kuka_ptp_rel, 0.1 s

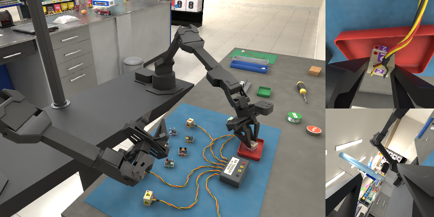R joints 33 47 74 108 91 106, 412 -8 167, -39 88 27, 52 45 -73, 50. L joints 25 41 66 -12 43 21, 648 232 33, 52 -8 -85, 17 98 1, 28. Camera 824 -478 575, -54 66 -52, 78 63 0

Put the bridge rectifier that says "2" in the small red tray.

L: PTP_REL {A1 0.00, A2 0.26, A3 0.00, A4 0.00, A5 -0.01, A6 0.02}
L: GRIP(48.4)
